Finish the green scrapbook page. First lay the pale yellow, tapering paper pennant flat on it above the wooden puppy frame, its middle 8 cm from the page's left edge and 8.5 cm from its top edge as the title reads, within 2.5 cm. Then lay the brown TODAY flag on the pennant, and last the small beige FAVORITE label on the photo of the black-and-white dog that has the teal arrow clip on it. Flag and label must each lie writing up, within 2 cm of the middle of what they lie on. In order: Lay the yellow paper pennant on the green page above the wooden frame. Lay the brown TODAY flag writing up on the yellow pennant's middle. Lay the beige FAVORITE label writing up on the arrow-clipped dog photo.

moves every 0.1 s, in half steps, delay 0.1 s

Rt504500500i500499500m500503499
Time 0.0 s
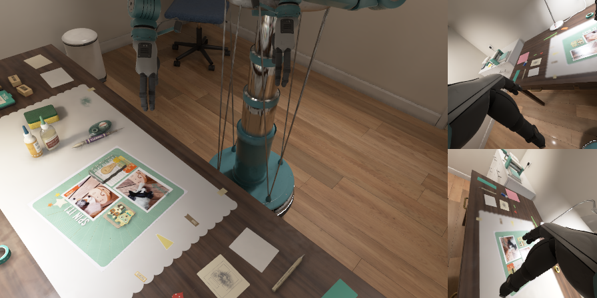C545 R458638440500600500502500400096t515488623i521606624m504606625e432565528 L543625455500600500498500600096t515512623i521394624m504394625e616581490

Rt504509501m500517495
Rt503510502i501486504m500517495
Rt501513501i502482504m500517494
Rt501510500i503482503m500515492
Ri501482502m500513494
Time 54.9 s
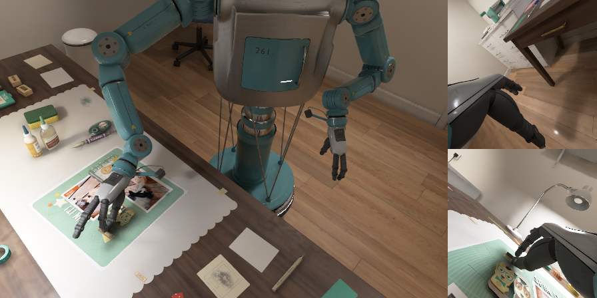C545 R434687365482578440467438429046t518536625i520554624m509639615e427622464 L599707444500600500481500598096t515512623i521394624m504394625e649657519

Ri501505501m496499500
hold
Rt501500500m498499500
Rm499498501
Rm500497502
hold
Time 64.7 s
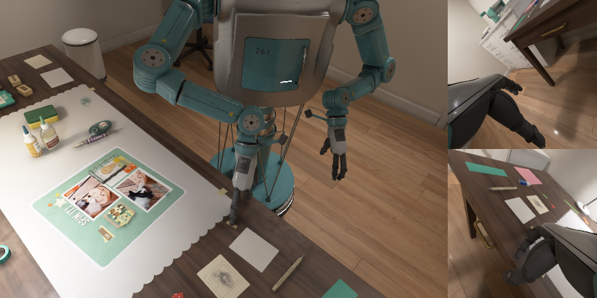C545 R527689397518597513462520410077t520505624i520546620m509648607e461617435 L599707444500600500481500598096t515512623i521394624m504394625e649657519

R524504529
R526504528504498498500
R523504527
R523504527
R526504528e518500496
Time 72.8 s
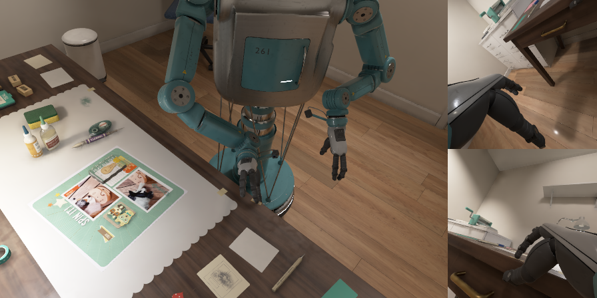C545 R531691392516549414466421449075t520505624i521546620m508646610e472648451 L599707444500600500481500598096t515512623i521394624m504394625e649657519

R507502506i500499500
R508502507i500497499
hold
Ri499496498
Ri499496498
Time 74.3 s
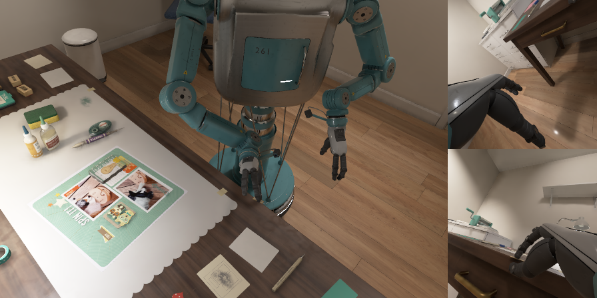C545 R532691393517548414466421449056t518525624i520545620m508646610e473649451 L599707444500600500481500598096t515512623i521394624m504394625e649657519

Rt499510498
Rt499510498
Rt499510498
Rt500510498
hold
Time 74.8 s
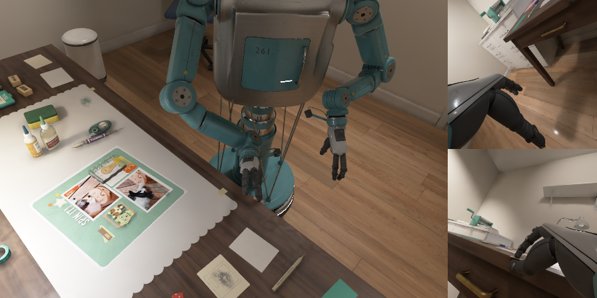C545 R532691393517549414466421449051t519529624i520545620m508646610e473649451 L599707444500600500481500598096t515512623i521394624m504394625e649657519

Rt499508498
Rt499507499
R497502497t498506499
R499502498
R499502498
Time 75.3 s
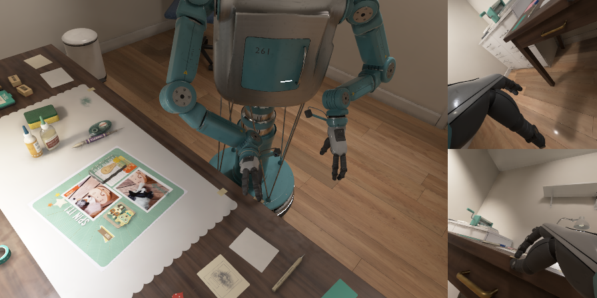C545 R533691394517549414466421449050t519531624i520545620m508646610e473649451 L599707444500600500481500598096t515512623i521394624m504394625e649657519

R500502500t498505499
R500502500t499505499e499508507
R501502502i500496497e496510511
Rt501504499i500496498e497510512
R501504502t501505499
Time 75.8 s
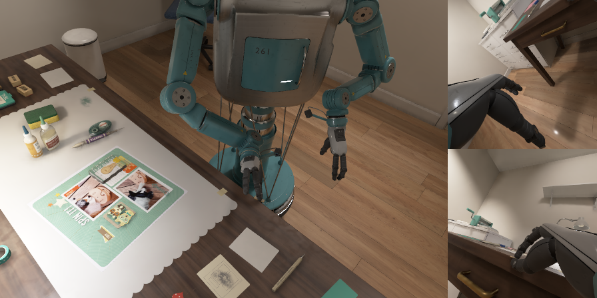C545 R533691394517549414466421449047t518533624i521544619m508646610e473650453 L599707444500600500481500598096t515512623i521394624m504394625e649657519

Ri499497498
R501502502i499497498
R500500500
R500496500t501504499
R500492500
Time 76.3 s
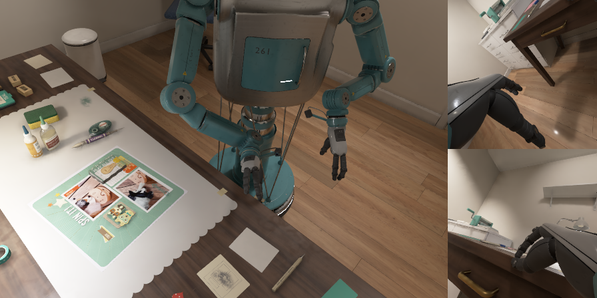C545 R533691394517549414466421449047t518534624i520545619m508646610e473650453 L599707444500600500481500598096t515512623i521394624m504394625e649657519

R500486500
R500482500
R499476498
R499474498
R499482498
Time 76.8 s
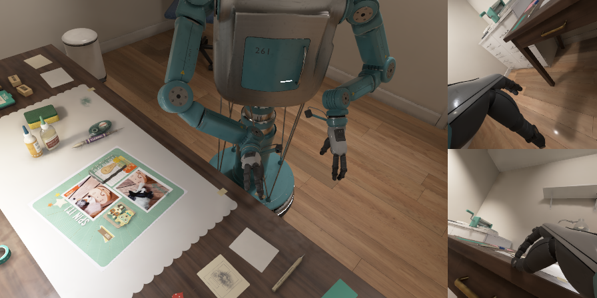C545 R533687394517549414466421449047t518534624i520545619m508646610e471649452 L599707444500600500481500598096t515512623i521394624m504394625e649657519

R500492500
hold
hold
hold
R481496502504502498500
R458488504508506499500
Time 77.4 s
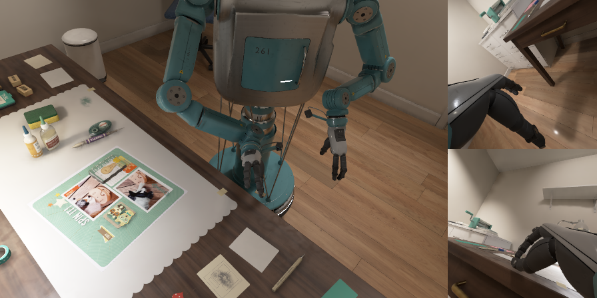C545 R533685394517549414466421449047t518534624i520545619m508646610e469648452 L599707444500600500481500598096t515512623i521394624m504394625e649657519

R434482506513510499500e445478499
R422478507515512500500e435470501
R409476508517514499500e425466510
R401476510517516499500e421464519
R397480510515514500500e419460526
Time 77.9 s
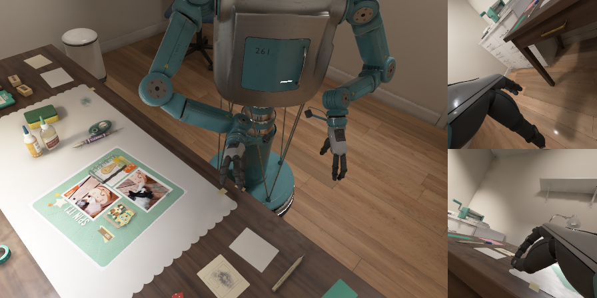C545 R516681396510558419460428443047t518534624i520545619m508646610e455642453 L599707444500600500481500598096t515512623i521394624m504394625e649657519

R396486508513512501500e420458532
R397492510511510500500e423456537
R397496510508508499500e427454542
R395500510506506499500e431452547
R393504511504504500500
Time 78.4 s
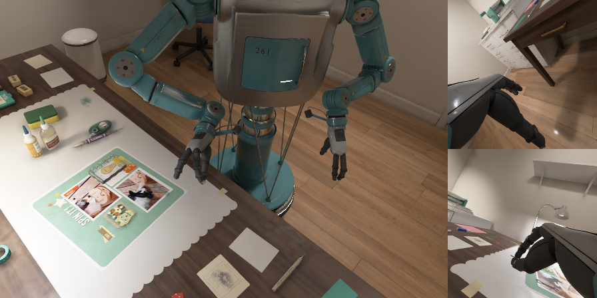C545 R486678399502567426453435440047t518534624i520545619m508646610e431629464 L599707444500600500481500598096t515512623i521394624m504394625e649657519

R395506510504504500500
R397506510504504500500
R401508510
R407512509502502499500e469462543
R431524507502502499500
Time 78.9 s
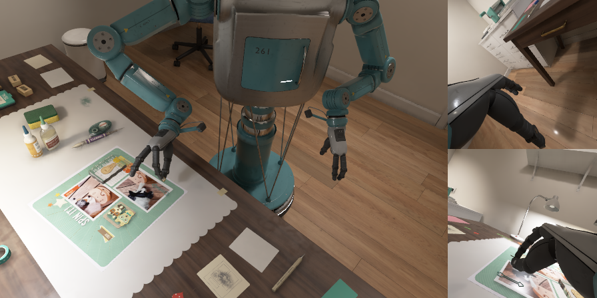C545 R459680401500570429452438439047t518534624i520545619m508646610e419618478 L599707444500600500481500598096t515512623i521394624m504394625e649657519

R458534504
R481536502
R494530501
R500516500
hold
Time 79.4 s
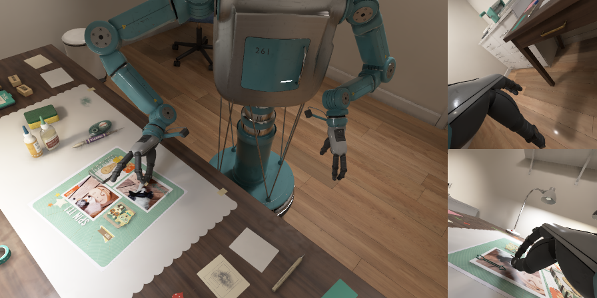C545 R451687402500570429451438438047t518534624i520545619m508646610e419619478 L599707444500600500481500598096t515512623i521394624m504394625e649657519

hold
R500500500t501500500i500506503
Rt502500500
Rt503500500i499506503
Rt502500500i499506502
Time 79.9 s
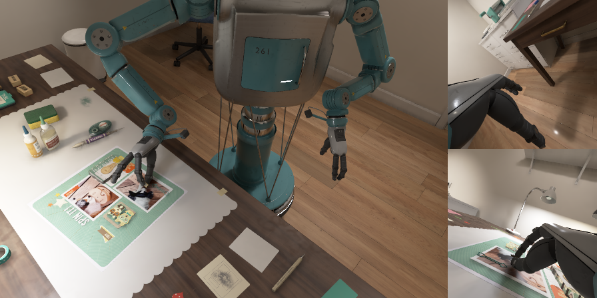C545 R451687402500570429451438438049t520534624i520550622m508646610e419619478 L599707444500600500481500598096t515512623i521394624m504394625e649657519

Rt499500500i500506502
Ri501506502
Ri501505502
Ri501503501
Ri501502501
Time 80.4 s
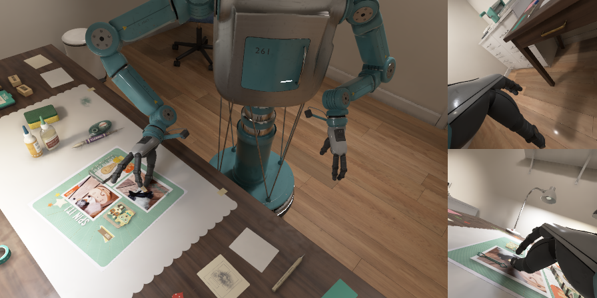C545 R451687402500570429451438438054t519533624i521559625m508646610e419619478 L599707444500600500481500598096t515512623i521394624m504394625e649657519

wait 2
R503494503t496480500i500521500m496443517
R506488508t496474500i500526500m496446517
R507482510t496470500i500527500m497461507
R508480512t497467499i500521500m499494499
R510476513t498467497i500516500m500508499
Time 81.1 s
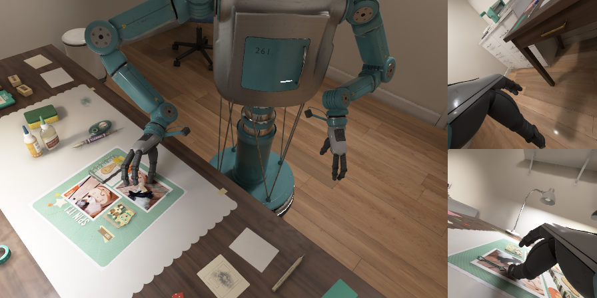C545 R452684403500570429451438439062t517513625i521587626m504594626e418618480 L599707444500600500481500598096t515512623i521394624m504394625e649657519

R509470516t498467493i500515498m500512500
R499458516t498470489
R489444514t499488495
R476440511500500500500t500505503
R468446506t503512506i500501500
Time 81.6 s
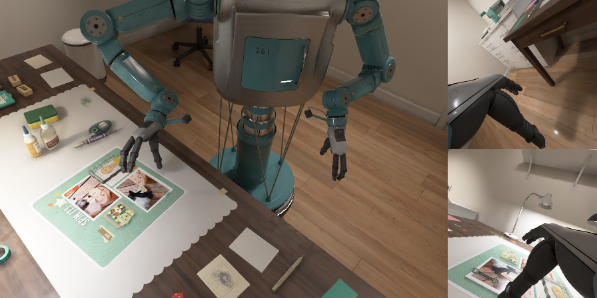C545 R451673407500571429451438438096t514475617i521605624m504606625e414610487 L599707444500600500481500598096t515512623i521394624m504394625e649657519

R467456504t501511505
R472466502
R486482502
R494494501
hold
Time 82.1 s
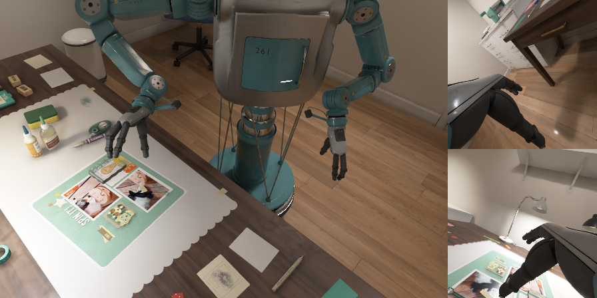C545 R445664408500571429451438438096t516487623i521606624m504606625e412604494 L599707444500600500481500598096t515512623i521394624m504394625e649657519

hold
hold
hold
hold
hold
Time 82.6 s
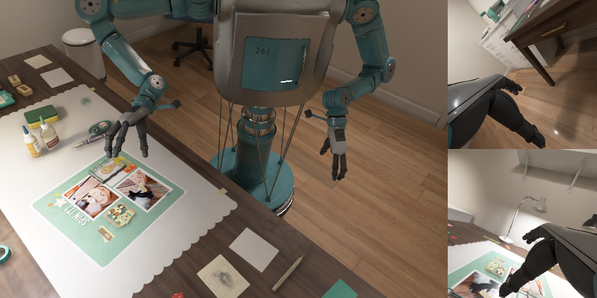C545 R445664408500571429451438438096t516487623i521606624m504606625e412604494 L599707444500600500481500598096t515512623i521394624m504394625e649657519

hold
hold
hold
hold
hold
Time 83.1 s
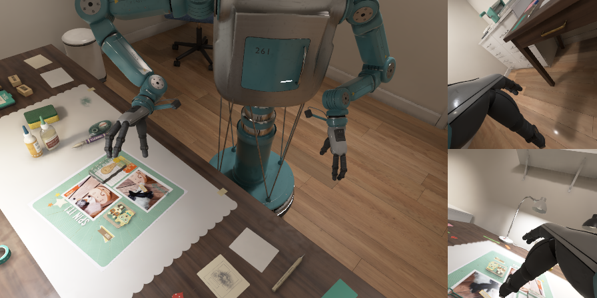C545 R445664408500571429451438438096t516487623i521606624m504606625e412604494 L599707444500600500481500598096t515512623i521394624m504394625e649657519

done
